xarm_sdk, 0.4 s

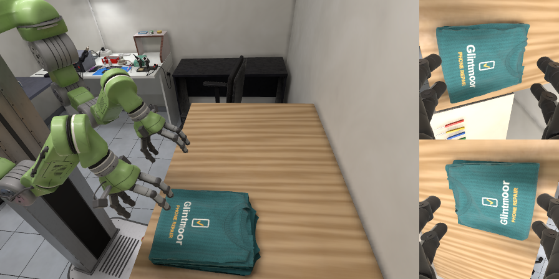R 555 -138 304, 38 7 -92, -91 -17 -38, 110, tips 19 -63 147, 18 63 147, -18 63 147, -18 -63 147. L 525 67 303, 38 6 -92, 91 17 38, 110, tips 18 63 147, 18 -63 147, -18 -63 147, -18 63 147. Base. Camera 846 -420 809, -26 72 -64, 96 28 -7
right.set_servo_cartesian([555.0, -138.1, 303.8, -157.4, -0.2, -79.5])
right.set_gripper_position(744)
right.move_thumb(18.7, -63.5, 147.1)
right.move_index(18.4, 62.9, 147.0)
right.move_middle(-18.4, 62.8, 146.8)
right.move_ring(-18.4, -62.9, 146.9)
left.set_servo_cartesian([524.8, 66.8, 303.2, 157.6, 0.3, 100.3])
left.set_gripper_position(738)
left.move_thumb(18.4, 62.9, 147.1)
left.move_index(18.4, -62.7, 146.9)
left.move_middle(-18.4, -62.5, 147.0)
left.move_ring(-18.4, 62.6, 147.1)
base.move(0.0, 0.0, 0.0)

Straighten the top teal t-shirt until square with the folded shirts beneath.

right.set_servo_cartesian([541.3, -140.7, 310.3, -158.0, -0.2, -79.5])
right.set_gripper_position(745)
right.move_index(18.4, 62.4, 146.9)
right.move_middle(-18.4, 63.1, 146.7)
right.move_ring(-18.4, -63.3, 146.9)
left.set_servo_cartesian([512.1, 64.6, 309.7, 158.0, 0.2, 100.3])
left.set_gripper_position(741)
left.move_thumb(18.4, 62.3, 147.1)
left.move_index(18.4, -63.0, 146.8)
left.move_middle(-18.4, -62.5, 146.8)
left.move_ring(-18.4, 63.0, 147.0)
